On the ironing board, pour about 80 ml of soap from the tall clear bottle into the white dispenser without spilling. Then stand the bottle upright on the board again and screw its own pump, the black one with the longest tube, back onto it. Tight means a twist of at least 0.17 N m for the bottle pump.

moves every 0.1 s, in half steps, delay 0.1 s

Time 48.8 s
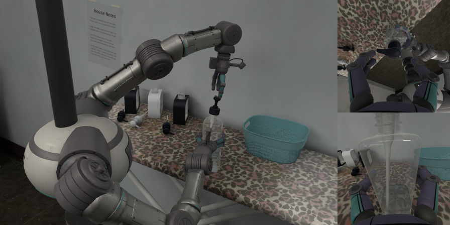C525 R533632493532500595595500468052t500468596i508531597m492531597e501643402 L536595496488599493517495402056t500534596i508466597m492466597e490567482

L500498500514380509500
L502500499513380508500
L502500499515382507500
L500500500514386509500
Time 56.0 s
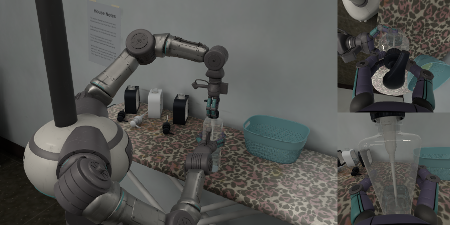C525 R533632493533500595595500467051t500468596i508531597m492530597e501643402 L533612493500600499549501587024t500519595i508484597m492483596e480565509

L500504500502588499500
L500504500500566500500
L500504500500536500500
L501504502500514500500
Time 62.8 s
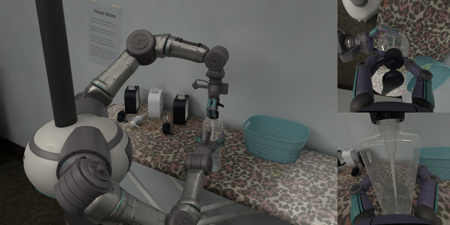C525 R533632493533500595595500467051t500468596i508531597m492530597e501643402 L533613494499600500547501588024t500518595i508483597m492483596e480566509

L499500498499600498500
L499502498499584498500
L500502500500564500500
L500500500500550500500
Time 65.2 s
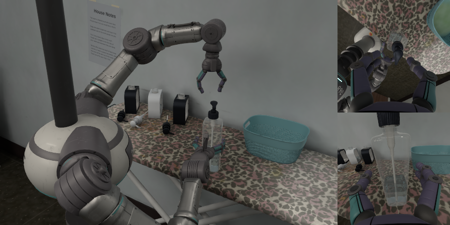C525 R530632482533500595595500467073t500457596i508541597m492542597e499646393 L529592497499600500600501502045t500529596i508472597m492473597e478565510

R473470420t500495500 L460460530t500506500
R477466435e488498444 L476480515
R482470451 L491494504
R491482474 L498498501
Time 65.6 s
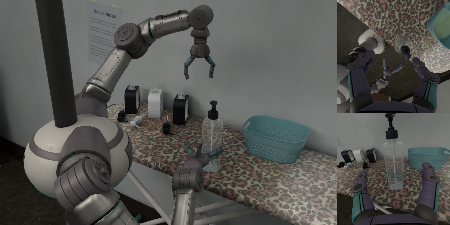C525 R524626467533500595595500467083t500450596i508550597m492549597e496647378 L522585502499600500600501502061t500536596i508465597m492464597e472562513

hold
R500498500 L500500500
hold
hold
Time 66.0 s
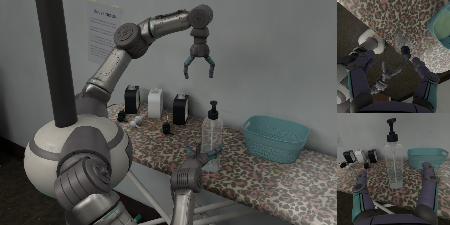C525 R524625465533500595595500467083t500450596i508550597m492549597e496646375 L522585502499600500600501502061t500536596i508464597m492464597e472562513

hold
hold
hold
hold
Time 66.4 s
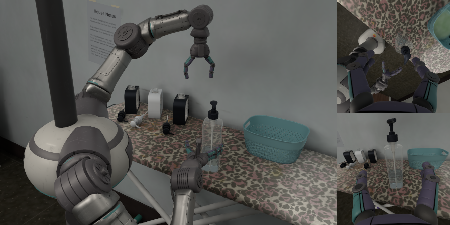C525 R524625465533500595595500467083t500450596i508550597m492549597e496646375 L522585502499600500600501502061t500536596i508464597m492464597e472562513

hold
hold
hold
hold
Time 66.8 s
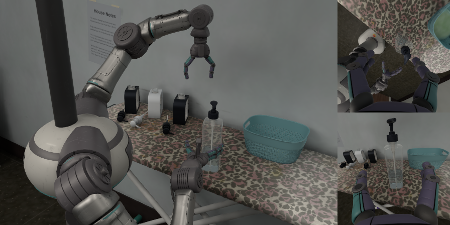C525 R524625465533500595595500467083t500450596i508550597m492549597e496646375 L522585502499600500600501502061t500536596i508464597m492464597e472562513

hold
hold
hold
hold
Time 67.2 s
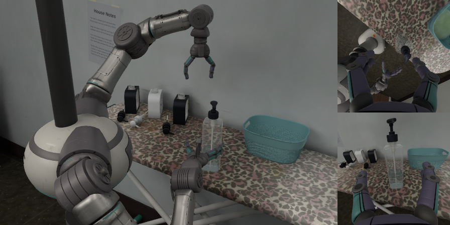C525 R524625465533500595595500467083t500450596i508550597m492549597e496646375 L522585502499600500600501502061t500536596i508464597m492464597e472562513

done
